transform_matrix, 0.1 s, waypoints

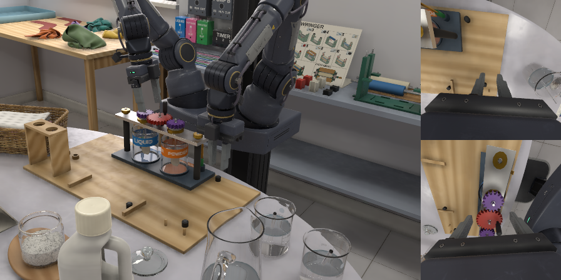R 382 -40 945, -5 20 -98, -97 -23 0, 85. L 466 273 884, -1 0 -100, 0 100 0, 26. Base. Camera 1292 821 1385, -75 -52 -41, -59 81 5
right matrix: 0.227 -0.973 -0.046 0.382 -0.952 -0.232 0.201 -0.040 -0.207 -0.001 -0.978 0.945; gripper: 0.085
left matrix: -1.000 0.003 -0.008 0.466 0.003 1.000 0.001 0.273 0.008 0.001 -1.000 0.884; gripper: 0.026
base: 0.000 0.000 0.000

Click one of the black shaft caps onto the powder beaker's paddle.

right matrix: -0.347 -0.936 0.051 0.382 -0.927 0.351 0.130 -0.090 -0.140 -0.002 -0.990 0.955
left matrix: -1.000 0.005 -0.002 0.549 0.005 1.000 -0.002 0.260 0.002 -0.002 -1.000 0.804; gripper: 0.031
